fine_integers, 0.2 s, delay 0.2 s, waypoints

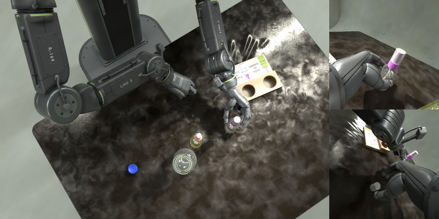R 368 18 53, 0 0 -100, 77 64 0, 47, tips 13 9 104, 20 69 105, 5 69 105, -8 33 56, -18 32 50. L 559 99 54, 59 -63 -51, -73 -69 2, 33, tips 12 -15 104, 20 -60 106, 6 -60 105, -9 -36 47, -18 -35 43. Base. Camera 662 -230 1287, -20 13 -97, 54 84 0
36807,1806,5266,-13294,-28425,-5,4703,1268,942,10427,1959,6863,10510,529,6947,10526,-801,3344,5557,-1784,3240,4956,55922,9941,5440,22334,-9482,12627,3272,1235,-1512,10432,1992,-6047,10572,561,-6041,10525,-883,-3620,4725,-1824,-3506,4284,0,0,0

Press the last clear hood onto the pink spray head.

36976,1699,2466,-13391,-28369,-8,3469,1272,1565,10425,1957,6239,10508,527,6215,10528,-807,3386,5495,-1766,3241,4958,55922,10018,5460,22329,-9473,12617,3908,1262,-1161,10441,2005,-6475,10585,559,-6459,10549,-900,-3643,4716,-1763,-3411,4380,16,61,-3
